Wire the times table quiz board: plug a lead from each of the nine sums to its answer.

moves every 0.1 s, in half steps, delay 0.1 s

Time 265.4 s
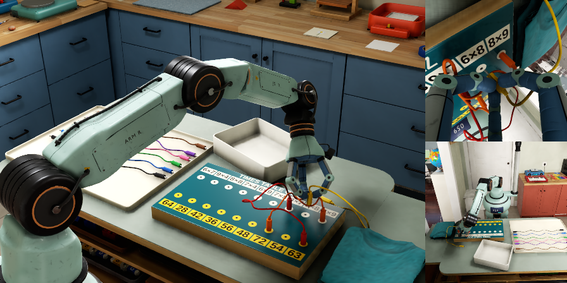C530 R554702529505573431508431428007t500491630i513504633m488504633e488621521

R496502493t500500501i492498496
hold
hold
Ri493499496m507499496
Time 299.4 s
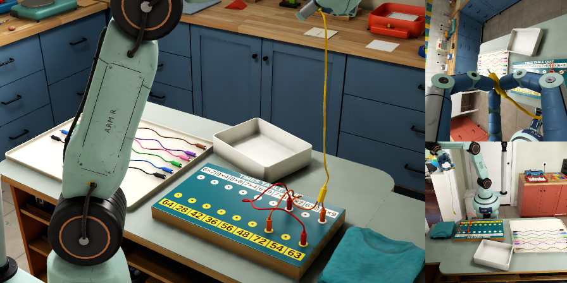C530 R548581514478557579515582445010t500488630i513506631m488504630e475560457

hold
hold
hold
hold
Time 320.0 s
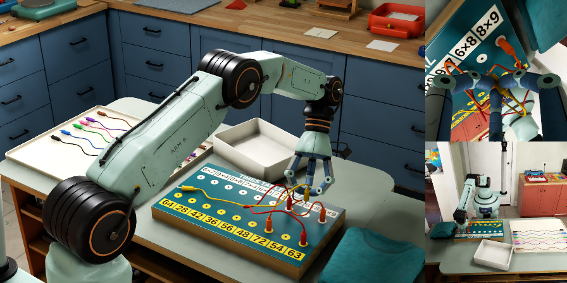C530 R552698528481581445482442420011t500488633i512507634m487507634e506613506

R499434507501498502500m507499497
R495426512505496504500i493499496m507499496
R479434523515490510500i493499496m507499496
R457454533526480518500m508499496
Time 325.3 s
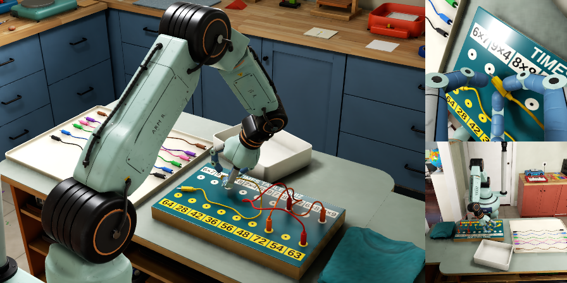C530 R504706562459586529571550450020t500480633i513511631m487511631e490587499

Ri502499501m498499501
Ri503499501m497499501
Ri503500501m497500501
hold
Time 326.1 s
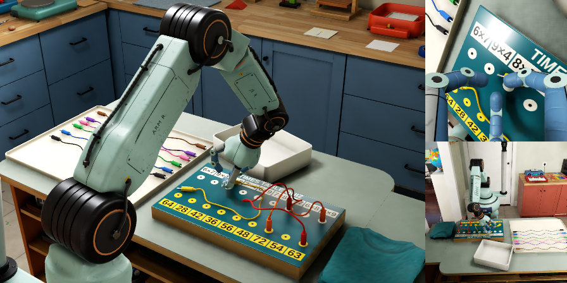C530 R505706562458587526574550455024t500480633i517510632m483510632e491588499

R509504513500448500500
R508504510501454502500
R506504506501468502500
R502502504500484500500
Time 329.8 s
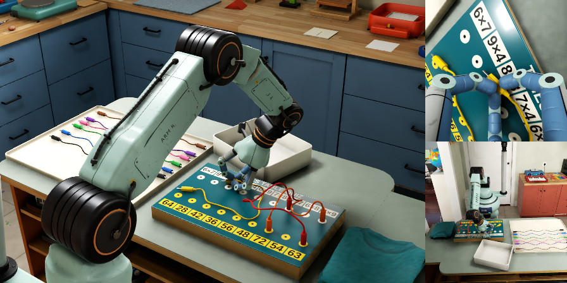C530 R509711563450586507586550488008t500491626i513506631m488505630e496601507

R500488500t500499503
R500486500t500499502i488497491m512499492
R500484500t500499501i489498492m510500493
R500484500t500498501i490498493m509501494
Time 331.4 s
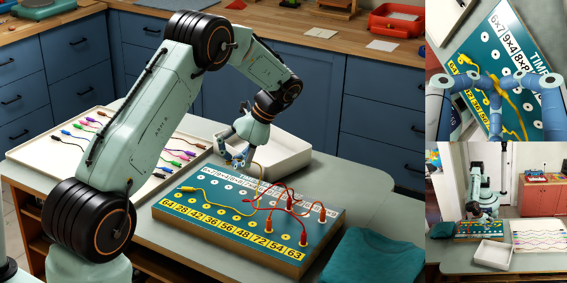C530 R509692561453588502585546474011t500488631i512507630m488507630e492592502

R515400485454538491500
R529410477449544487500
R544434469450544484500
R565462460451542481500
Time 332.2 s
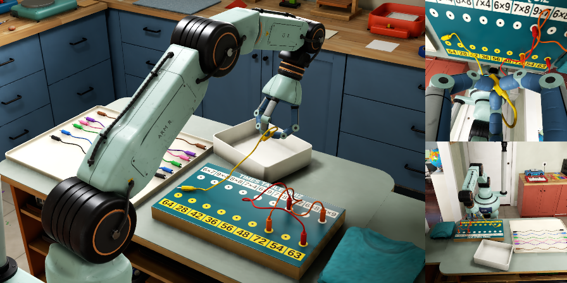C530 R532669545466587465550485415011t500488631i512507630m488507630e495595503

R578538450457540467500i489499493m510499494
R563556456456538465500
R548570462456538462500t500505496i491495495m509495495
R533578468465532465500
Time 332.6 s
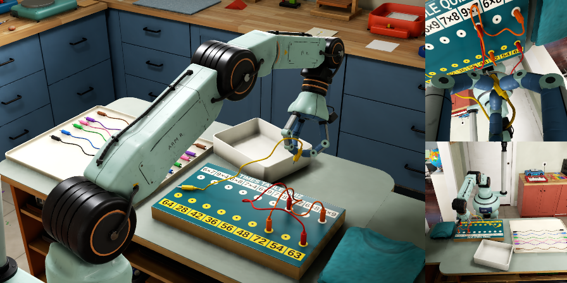C530 R548678534474580446514448416011t500488631i512507630m488507631e503608506

R522578474472526470500t500505497m509496495
R514572481479518479500t500502500i492497496m508497496
R507566487488510486500t500500501i493498496m507498496
R500554491493504492500i495498497m505499497
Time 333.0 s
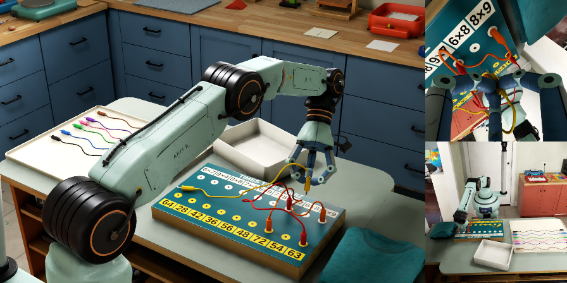C530 R552693528478573436488433427008t500490629i512506632m488505632e507621509

R496542493t500498502i496499498m504500498
R498530496t500497502i497500498m503500498
R499520498i498501499m502501499
R499510498t500498501i499501499m501501499
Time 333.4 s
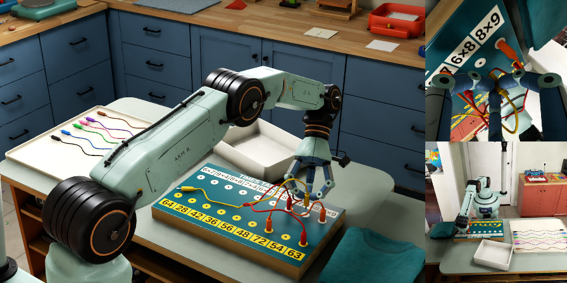C530 R552702527479573434485431429010t500488631i513505632m488505632e508624510

R499504498t500498502i499501501m500502501
Ri499501501
Ri499501501m501501501
hold
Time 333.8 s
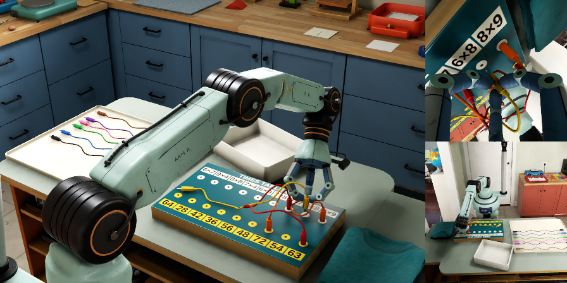C530 R552703527479573435485432429013t500486632i513507633m487507633e508625510

hold
Rm502500499
Ri498500499
hold
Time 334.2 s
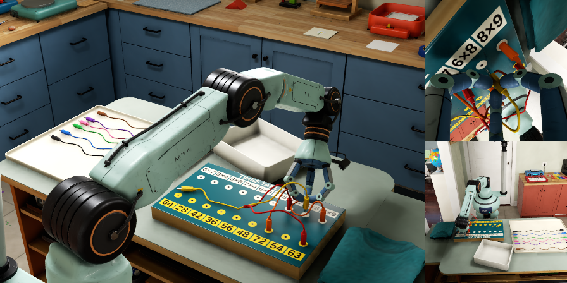C530 R552703527479573435485432429013t500486633i513507633m487507633e508625510

Rm502500499
hold
Ri498500499
hold
Ri497500498m503499498
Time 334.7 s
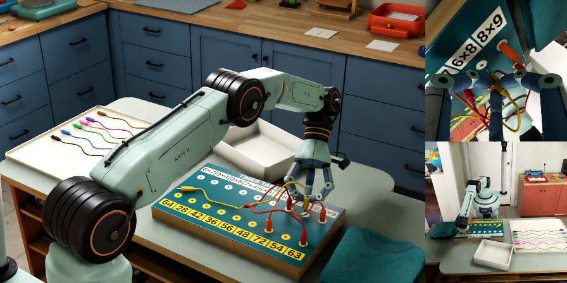C530 R552703527479573435485432428013t500486633i513507633m487508633e508625510

hold
R500494500
R501488502
R502472504
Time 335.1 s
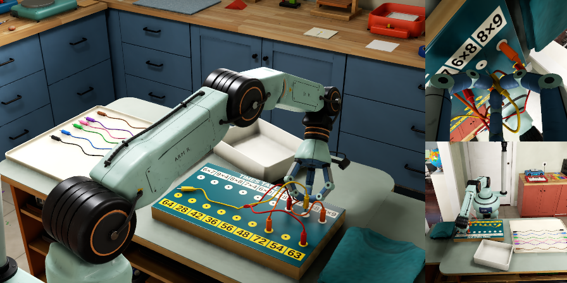C530 R552702527479573435485432428012t500486633i512507633m487507633e508624510

R504454507
R505436509502500499500
R504422511503500501500
R489424517510496506500
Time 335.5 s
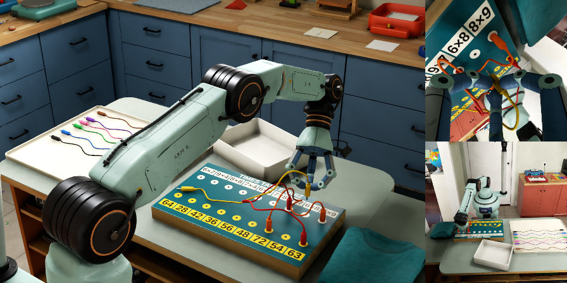C530 R553693528480573435485432428012t500486633i512507633m487507633e507621509

R471436525520490512500
R444456535536482519500m503499498
R422476545548476526500
R410492547557470525500
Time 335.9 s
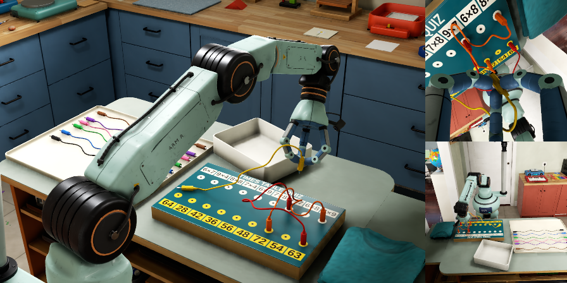C530 R546679534478581446497444417012t500486633i512507633m487507633e502607506

R407508547563468523500
R408524539563466520500m504500499
R411540533565464514500
R421552530566464512500
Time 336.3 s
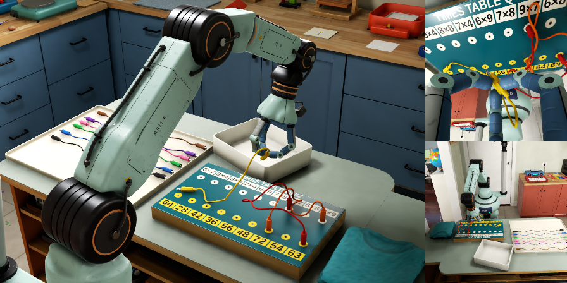C530 R526681545471594479527487405012t500486633i512507633m487507632e491587498

R428562526566464507500i497499499
R442568523564468504500i496499499
R456570520559470499500
R474564514546476497500m503500498
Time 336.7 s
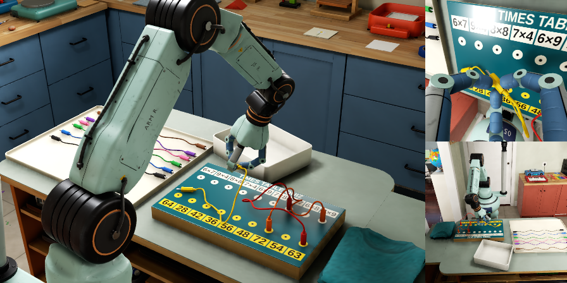C530 R510694553466593516551533420012t500486633i513507633m488507633e486579492

R484556509532484496500i496500498
R491540505517492498500
R496524502506498499500
R499512498
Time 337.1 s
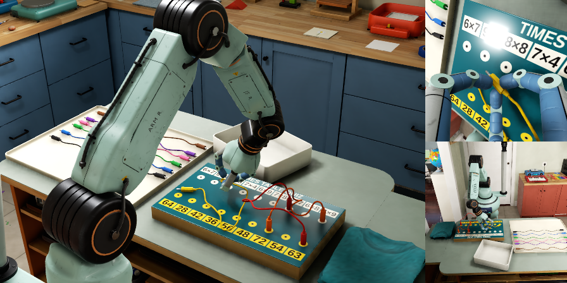C530 R505705556464587534561550438012t500486633i512507633m488507633e489582494

Rm504499498
R500500500
Ri496500497m504499497
hold
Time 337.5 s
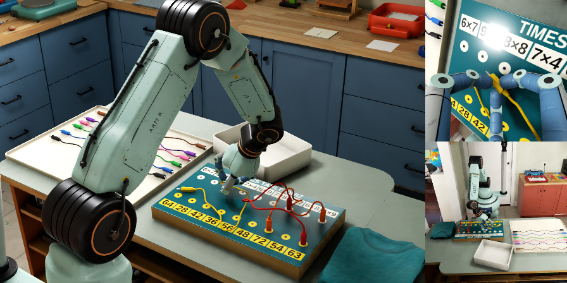C530 R505707555464587535561550439012t500486633i512507633m488507633e490583494

R500502500
R501506502502498499500
R499508503
R500510500500500500500
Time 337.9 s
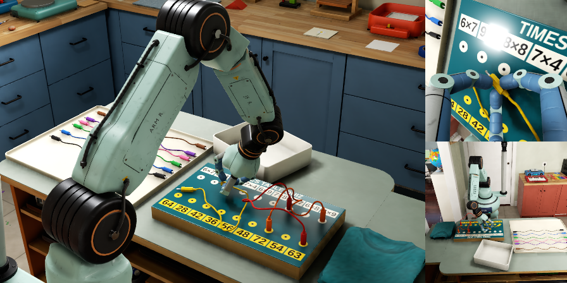C530 R505707556464586535562550440012t500486633i512507632m488507632e490583495

R500512500i496500498
R500510500
R500508500m505499498
R500508500
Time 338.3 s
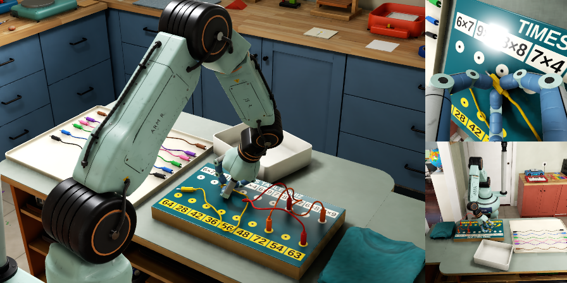C530 R505710556464586535561550439012t500486633i512507632m488507632e491585495

R500506500
R500500500
hold
hold
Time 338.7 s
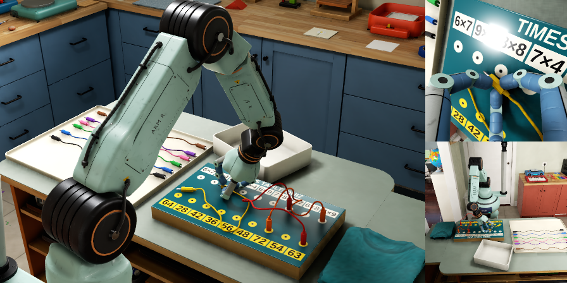C530 R505710556464586535562550439012t500486633i512507632m488507632e491585496

Ri495500499m504499499
hold
hold
Rt500499500i497500498m503499498
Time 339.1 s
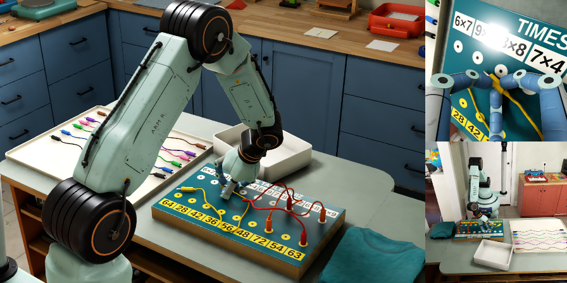C530 R505710556464586535562550439012t500486633i512507633m488507633e491585496

Rt500497500i499502498m501501498
R500502500t500495500i502503498m498502498
Rt500495500i503504499m497503499
R500498500i503503499m497503499
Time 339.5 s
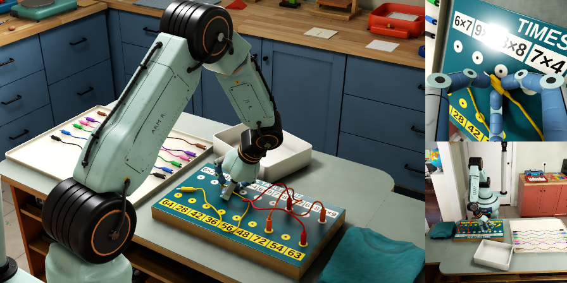C530 R505710556464586535562550439017t500482633i513509632m487508632e491585496

R500486500i503501500m497502500
R498478501i502500501m498501501
R498482505m498500501
R499488510i501499501
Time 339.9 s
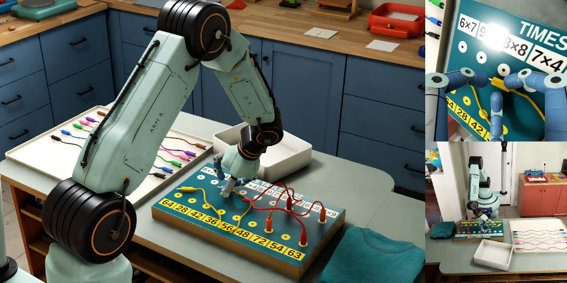C530 R505707556464586535562550439023t500480633i516511632m484511632e490584495

hold
hold
hold
R501500497500496500500
R502500495500490500500
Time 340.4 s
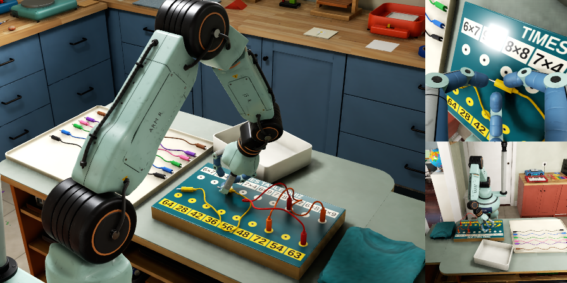C530 R505706557464586535562550439024t500480633i517510632m483510632e489583495

R502500492500486500500
R503500489500484500500
R501500493500480500500
R500500500500476500500
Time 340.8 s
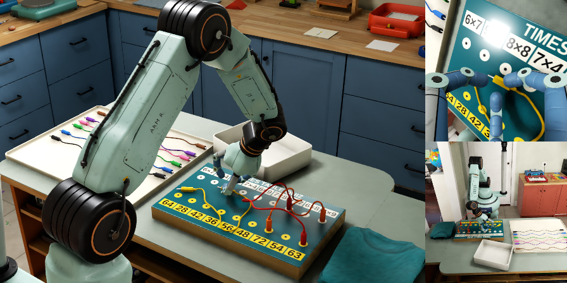C530 R505706555461586532567550445024t500480633i517510632m483510632e490584495

R501502502500472500500
R501506502500472500500
R501508502500482500500
R500510500
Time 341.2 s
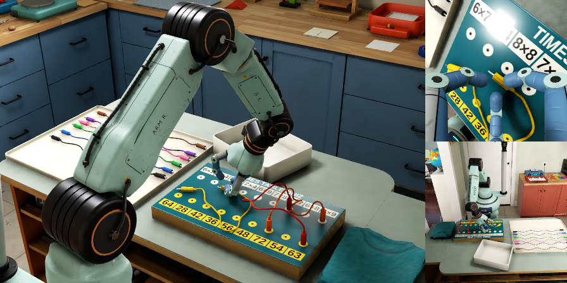C530 R505707555456587524577550460024t500480633i517510632m483510632e492587497

R500510500
R500510500
R500510500
R500508500
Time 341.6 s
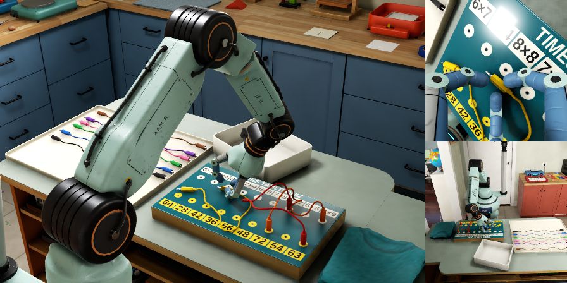C530 R505709555455587522578550462024t500480633i517510632m483510632e493589498

R500506500
R500506500
R500508500
R500508500
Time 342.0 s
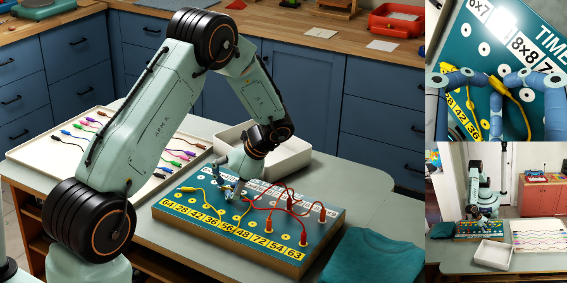C530 R505711555455587522578550462024t500480633i517510632m483510632e494590499

R500500500m500500501
Ri500501501
Rm500501501
hold
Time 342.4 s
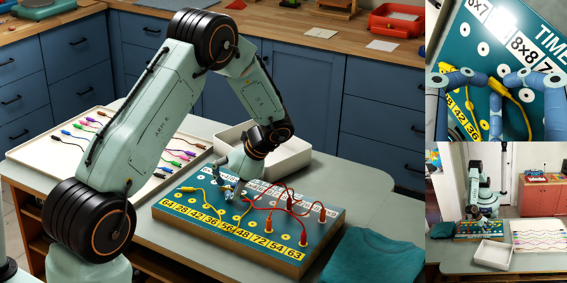C530 R505711555455587522578550462024t500480633i517509632m483510632e494590499

hold
hold
Rt500504500i497499500m503499501
R500502500t500503499i496498498m503499499
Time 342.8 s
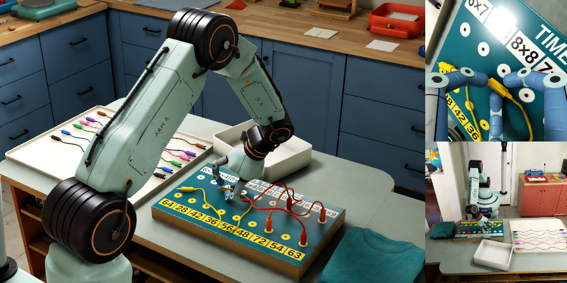C530 R505711555455587522578550462024t500480633i517510633m483510632e494590499

Rt500506497i492496495m508496496
Rt500509495i488493492m512493492
Rt500509494i488493492m512493491
R500502500t500506497
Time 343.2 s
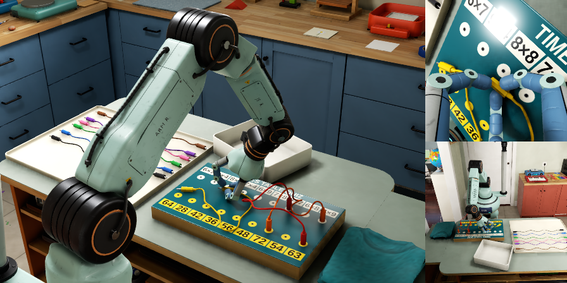C530 R505711555455587522578550462012t500486630i513506630m487507631e494590499

Rt500502500i488497492m512495491
Rt500499503i487498492m513496491
R500496500i487498491
R500492500t500499504
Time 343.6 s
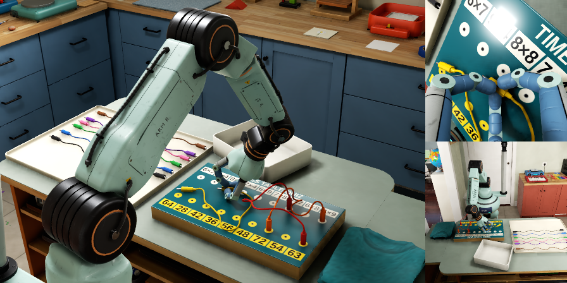C530 R505711555455587522578550462008t500491626i512504630m487506631e494590499

R498486501i487499491
R498482501m512496491
R500482500t500500501i488501493m511497493
R500486500t500499501i490501494m510498494
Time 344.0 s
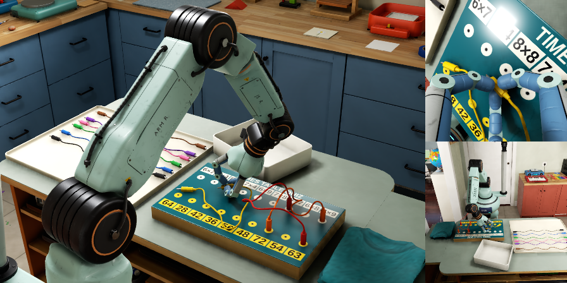C530 R505708555455587522578550462009t500489630i512504631m487506631e493588498

R500492500t500498501i491502494m509499494
Rt500498501i492502495m508499495
Rt500498501
Rt500499500i490500494m510498494
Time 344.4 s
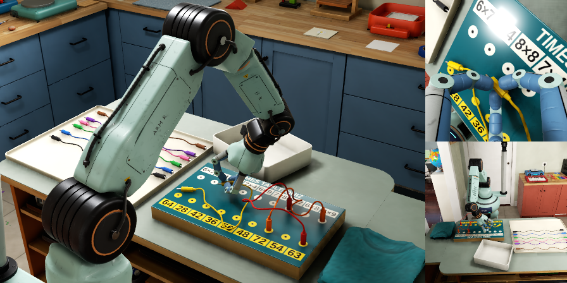C530 R505706555455587522578550462011t500487631i512506630m487507631e492587497

Rt500504496i492495494m508496494
R501498502496498493500t500505496i491495494m509496494
R499494503492498482500t500505497i490495493m510495493
R497488504487498464500i489496492m512496492
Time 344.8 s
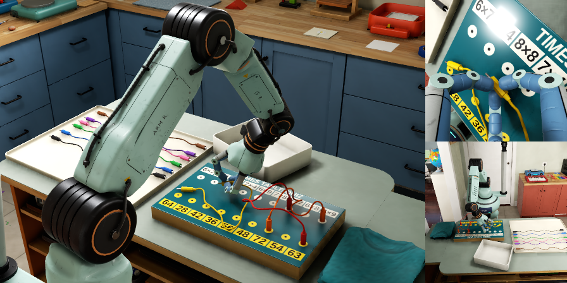C530 R506706555457588521579548462010t500488628i512506630m487505630e492587497

R495484503477496446500t500501501
R496482505475496438500
R496482509475496438500t500500501
R496488509474496441500i489497492m511498492
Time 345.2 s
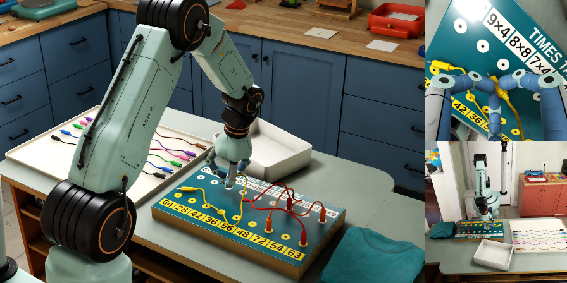C530 R506704555491599507591512460009t500490628i512505631m487505631e479579497

R499496510473496439500t500500501i490498493m511498493
R501504511472496436500t500500501
R502512512470496432500
R502514512473496439500t500500501m510498493
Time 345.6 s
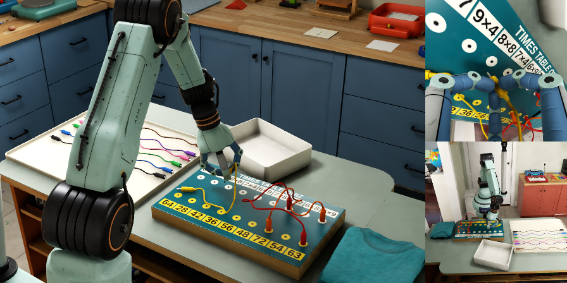C530 R507702557535593489586463465009t500489629i512506631m487505631e468581505

R500510509483496457500m510499493
R502506504488498475500t500500501
R502502499494500489500i490499494
Rt500500501m510499494
